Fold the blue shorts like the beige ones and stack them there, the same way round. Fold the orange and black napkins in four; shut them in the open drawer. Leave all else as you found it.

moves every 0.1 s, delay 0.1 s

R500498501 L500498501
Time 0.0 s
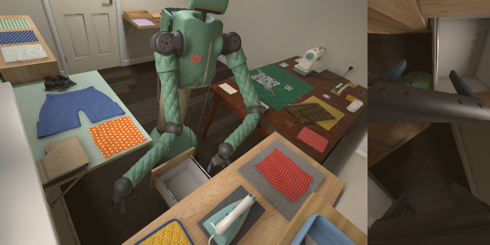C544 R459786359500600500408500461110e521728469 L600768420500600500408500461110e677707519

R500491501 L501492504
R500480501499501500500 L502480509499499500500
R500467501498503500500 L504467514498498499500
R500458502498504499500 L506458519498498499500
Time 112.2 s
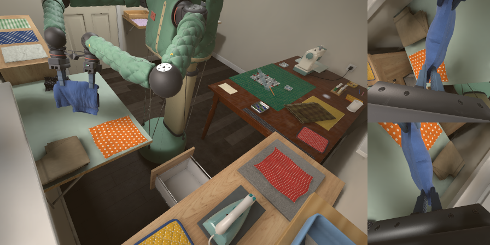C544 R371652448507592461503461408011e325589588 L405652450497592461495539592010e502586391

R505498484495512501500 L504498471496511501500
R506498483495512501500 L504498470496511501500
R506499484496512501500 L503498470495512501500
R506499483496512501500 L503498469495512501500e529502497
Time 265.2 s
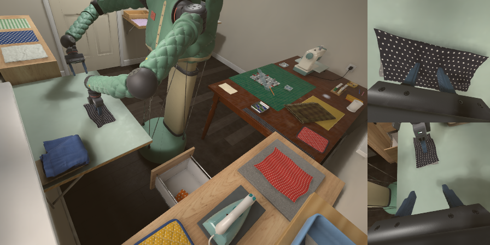C544 R354687532542573446421500439066e347619684 L396716475500600499562500421044e478600400

L501502500
L501502500
hold
hold
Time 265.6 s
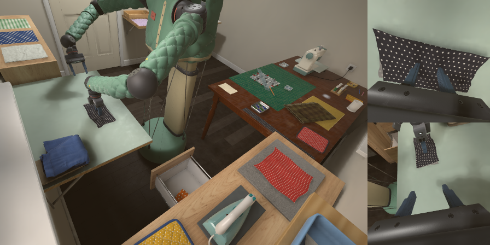C544 R354687532542573446421500439066e347619684 L396717475500600500562500421044e478601400

hold
L501502499500500500497
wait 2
L501501500500500500497
hold
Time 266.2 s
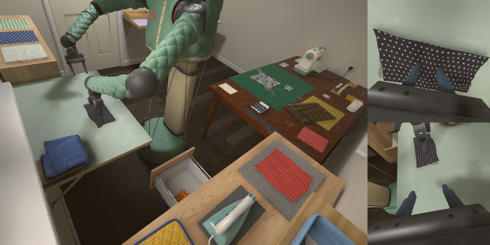C544 R354687532542573446421500439066e347619684 L396717475500600500562500421041e479601400

L502501500500500500497
L502502500
L502502499500500500497
hold
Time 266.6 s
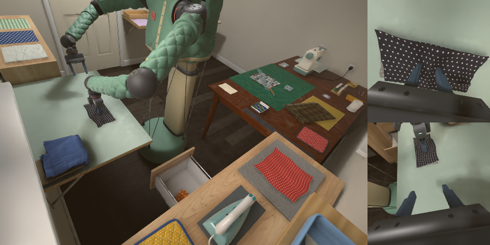C544 R354687532542573446421500439066e347619684 L396717475500600500562500421035e479601400

L502501500500500500497
hold
L501502500500500500497
hold
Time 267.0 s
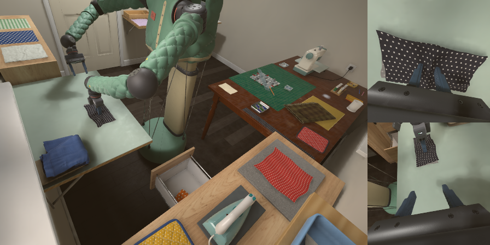C544 R354687532542573446421500439066e347619684 L396717475500600500562500421030e479601400

L501501499500500500497
hold
L502502500500500500497
hold
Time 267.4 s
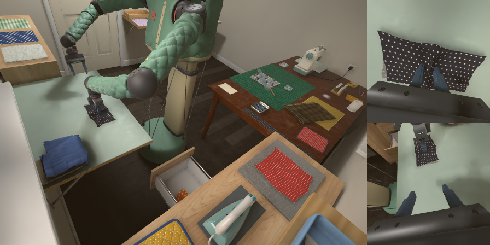C544 R354687532542573446421500439066e347619684 L396717475500600500562500421024e479601400

L502501500500500500497
hold
L501502499500500500497
hold
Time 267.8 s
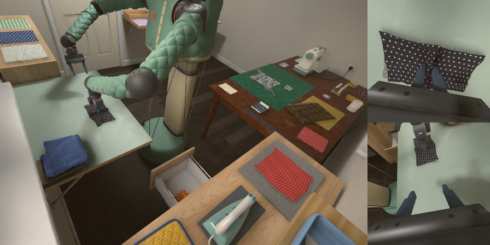C544 R354687532542573446421500439066e347619684 L396717475500600500562500421019e479601400

L502502499500500500497
hold
L501501500500500500497
hold
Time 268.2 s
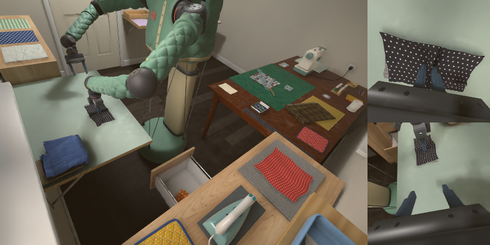C544 R354687532542573446421500439066e347619684 L396717475500600500561500421013e479601400

L501502500500500500497
hold
hold
L502501499
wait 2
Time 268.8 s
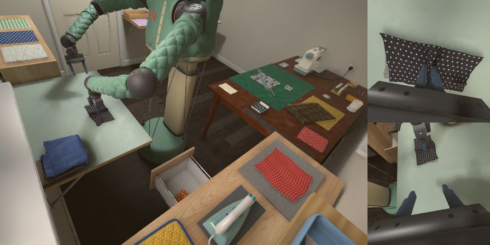C544 R354687532542573446421500439066e347619684 L396717475500600500562500421010e479601400

L501502500
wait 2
L502497500500500501496
L502492500
L501485499
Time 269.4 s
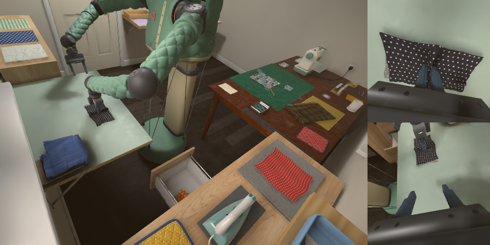C544 R354687532542573446421500439066e347619684 L396716475500600500561500421009e479601400

L501480500
L501478500
L502478500500500500496
L501478500
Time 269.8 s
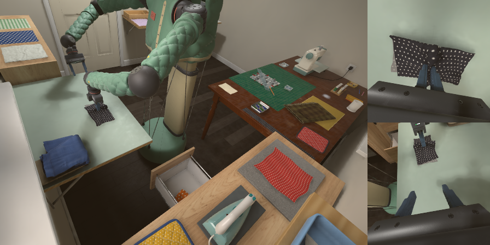C544 R354687532542573446421500439066e347619684 L396709474499600500562500421008e480597399

L501479500
L501480500
L502478500
L502478500e497486499
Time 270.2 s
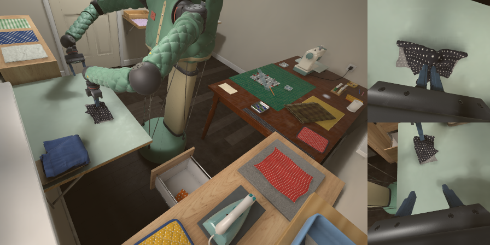C544 R354687532542573446421500439066e347619684 L396700475499600500561500421008e482593398

L501479500e497487499
L501479500
L502479500
L502483499
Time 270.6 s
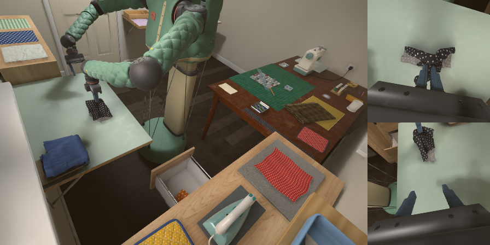C544 R354687532542573446421500439066e347619684 L396692475499600500561501421008e482587396

L501487500
hold
L501497500
L502499500
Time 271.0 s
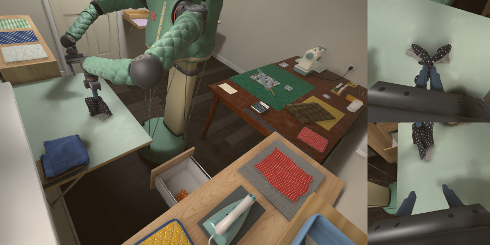C544 R354687532542573446421500439066e347619684 L396687475499600500561500421008e483584396

hold
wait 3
L504501503
L508504506
L512508508
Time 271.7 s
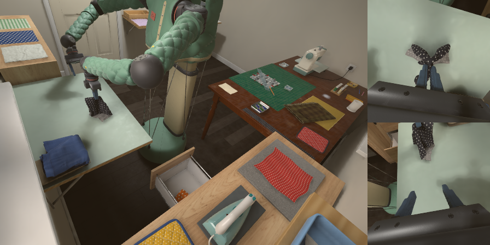C544 R354687532542573446421500439066e347619684 L397688475499600500561500421008e483585396

L514509509
L514510510
L515511510500499499500
L515512510
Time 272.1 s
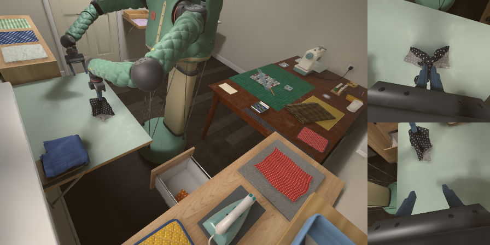C544 R354687532542573446421500439066e347619684 L401692479499600500562500421008e484588396

L513511510
L513511510
L513512509
L514512509e497509503
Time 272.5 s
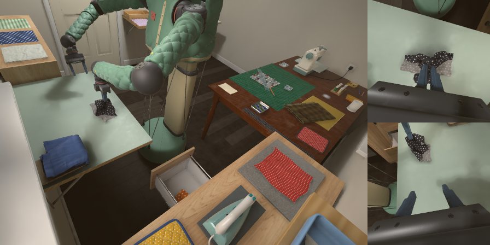C544 R354687532542573446421500439066e347619684 L407697483500600500562500422008e484592397

L514512509e497509503
L513513509e497510503
L513514509
L513513509
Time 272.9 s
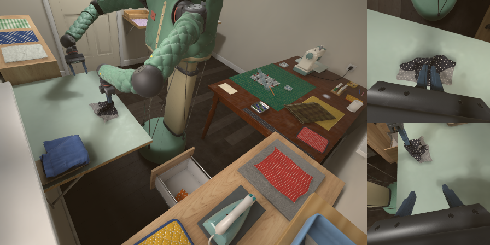C544 R354687532542573446421500439066e347619684 L412703487500600500562500422008e484596397

L513513508
L510510506
L508507505
L505503503
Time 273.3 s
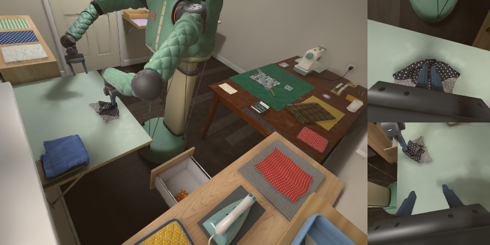C544 R354687532542573446421500439066e347619684 L416708490500600500562500422008e484600398

hold
hold
L501499499500501500530
hold
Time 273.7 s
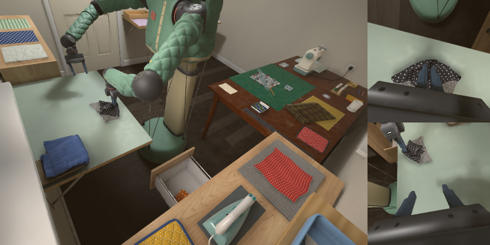C544 R354687532542573446421500439066e347619684 L417709491500600500562500422008e484601398

L501498499
hold
L501498500500500501500
L501498500
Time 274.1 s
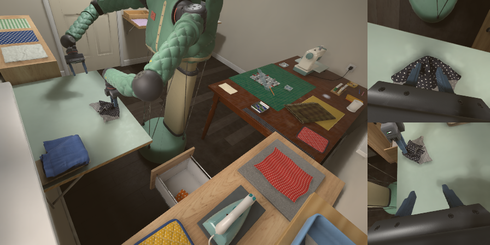C544 R354687532542573446421500439066e347619684 L417709491500600500561500421038e484601398

hold
hold
hold
R506499494503499502493 L501492498500496500500
R511500487506499504500 L500485497500492500500
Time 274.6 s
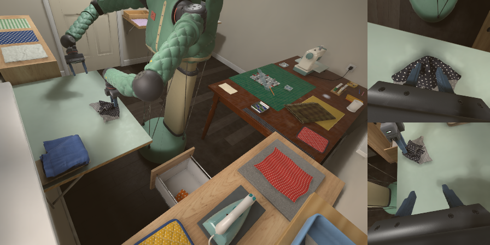C544 R354687532542573446421500439066e347619684 L417709491500600500561500421038e484601398

R517500479509500507493 L500477495500488500500
R519501477511500508500 L501475494500485500500
R520499476511500509493 L500475493500483500500
R518500478511500509500 L500481493500483500500
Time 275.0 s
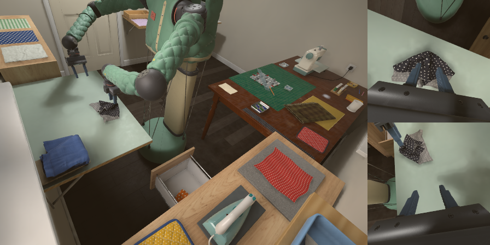C544 R360688525536582455421500438053e343623674 L416701489500600500573500432038e488598396

R517501480510500507493 L499488493500484500500
R515501482508500506500 L499495492500484500500
R514502484506500505500 L499499491500483500500e505502499
R514501484505500504500 L500499491500484500500
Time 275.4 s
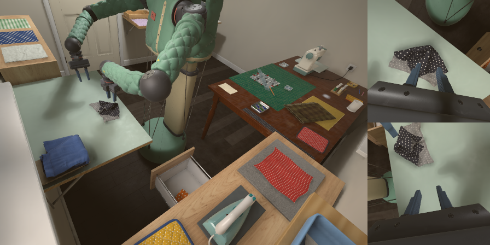C544 R366689516526591467421500438039e339627659 L416696486500600500587500451038e491598395

R515502484505500504500 L500499491500484500500
R514501484505500504500e494506467 L499499491500484500500
R513502485505500504500 L499499491500484500500
R513502485505500504500 L499499490500484500500
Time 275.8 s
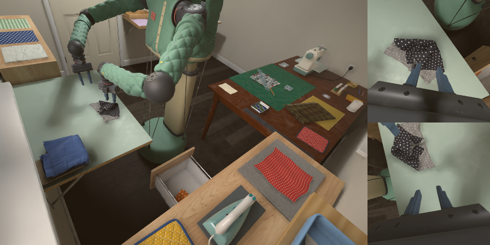C544 R372690509521594474421500438039e337631647 L415696482500600500597500474038e495599394

R512502486505500504500 L499499490500484500500
R512502486504500503500 L498499490500484500500
R512503487504500503500 L498499489500483500500
R511503488505499504500 L498499489499483500500
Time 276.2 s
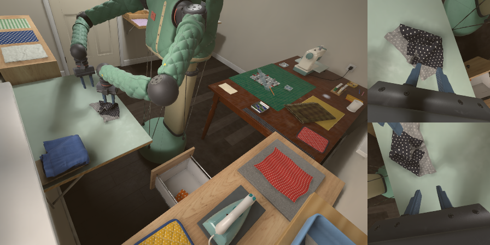C544 R376691503516597480421500438039e336633636 L414696477500600500600500497038e499600394

R510503489505500504500 L498499489499484500500
R510503489505500504500 L498499489500484501500
R509503490505500504500 L498500488500483501500e506501499
R509503490505500504500 L498500488500483500500
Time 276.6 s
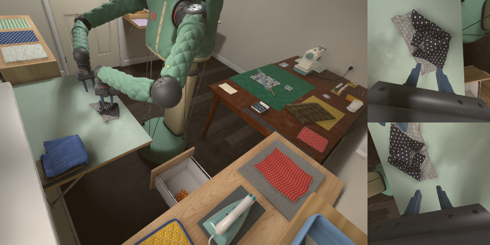C544 R381693498511599487421501438039e336635625 L413696472500600500598500521038e503602393

R508503492504500504500 L497500487500484500500
R506503493504500504500 L497500487500484500500
R506503494505500504500 L497500487500484500500
R505504496505500503500 L497500488500484500500
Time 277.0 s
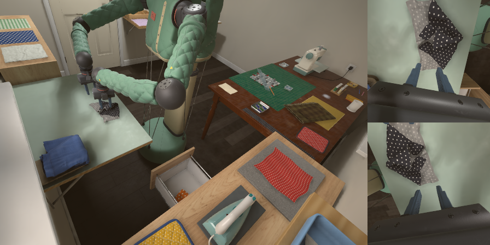C544 R384695494505600494422500438039e337636615 L412697467500600500590500544038e506602393

R504503497504500503500 L498500489500487500500
R502502499 L498499493499491500500
R502500500501500501500 L499499497499495500500
hold
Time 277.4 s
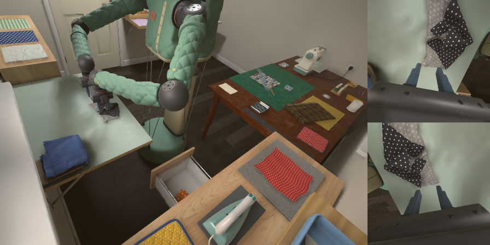C544 R385697492501600500421500438039e337637609 L411697461500600500580500560038e508603393

hold
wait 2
R500499501
R499499502 L500498502
hold
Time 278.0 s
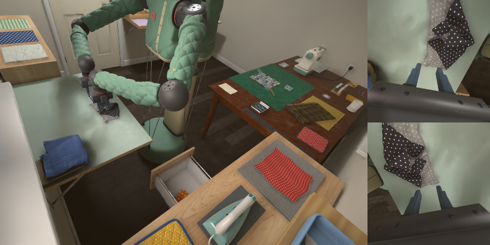C544 R385697492500600500421500438039e337637609 L411697461500600500579500562038e509603393

hold
L500499502
hold
R500500502 L500500501
R500506502500499500500 L501505501
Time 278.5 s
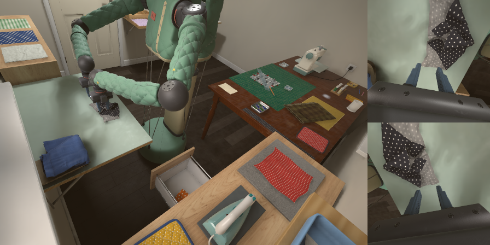C544 R385697492500600500421500438039e337637609 L410697462500600500579500562038e508603393

R500513501 L502512500
R499520500500498500500 L503519500
R498523500500497501500 L503523499e497510503
R498525501 L504526499e496511504
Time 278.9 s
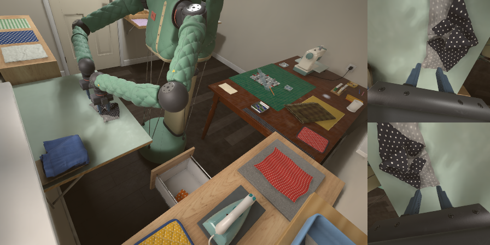C544 R385702492500600500422501437039e338639609 L411702461500600500579500562038e508606393

R498525501499498500500 L504525500e497512504
R499521502499498500500 L503521500e497512504
R500515501500498500500 L502514501e497509503
R500507501 L501507501e496505502
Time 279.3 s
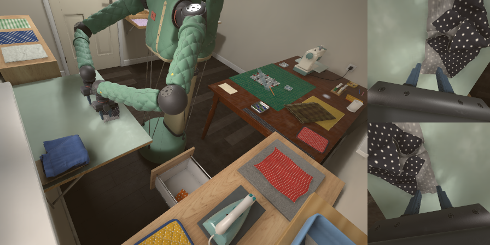C544 R384713492500600500425500434039e340642610 L412713460500600500579500562038e508610395

hold
hold
hold
R500499501
R500500501 L500500501
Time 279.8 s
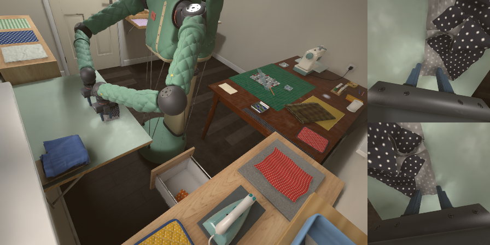C544 R384715492500600500425500434039e341643609 L413715460500600500579500562038e508611395

R500501501 L500501501
R500502501 L501502502
R500502501 L501502502
R501502501 L500502501
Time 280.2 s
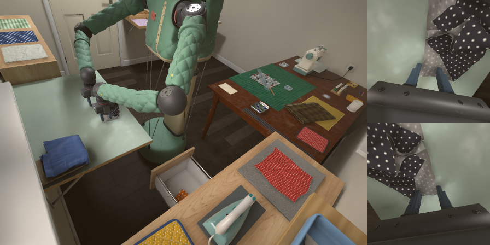C544 R384716492500600500425500434039e341643609 L413716460500600500579500562038e508611395

R501502501 L500501501
R500502501 L501501501
R500503502 L501502501
hold
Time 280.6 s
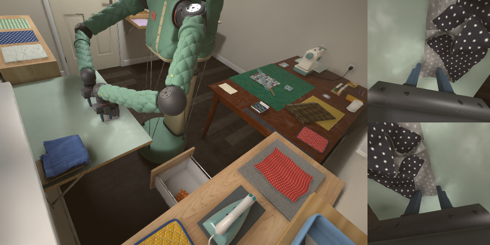C544 R384717492500600500425500434039e341643609 L413717460500600500579500562038e508612395

hold
hold
R500502502500500500497 L501502501500500500497
hold
L501501501
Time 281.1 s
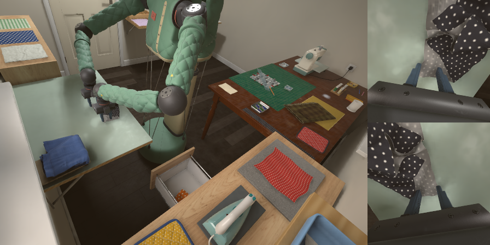C544 R384717492500600500425500434039e341643609 L413717460500600500579500561036e508612395

R501502502500500500497 L500501501500500500497
hold
R501501502500500500497 L501501501500500500497
hold
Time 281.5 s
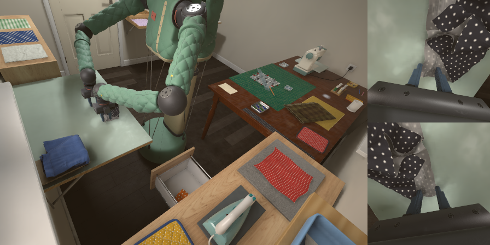C544 R384717492500600500425500434030e341643609 L412717460500600500579500561030e508612395

R500502501500500500497 L501501501500500500497
hold
R500502502500500500497 L501501501500500500497
L501502501
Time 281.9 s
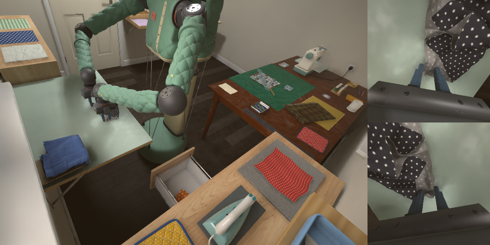C544 R384717492500600500425500434024e341643609 L412717460500600500579500561024e508612395

R501502502500500500497 L501502501500500500497
hold
R500502501500500500497 L501501501500500500497
hold
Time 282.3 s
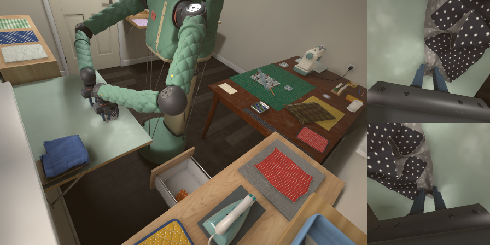C544 R384717492500600500425500434019e341643609 L412717460500600500579500561019e508612395

R501502502500500500497 L500502501500500500497
hold
R501502502500500500497 L501501501500500500497
hold
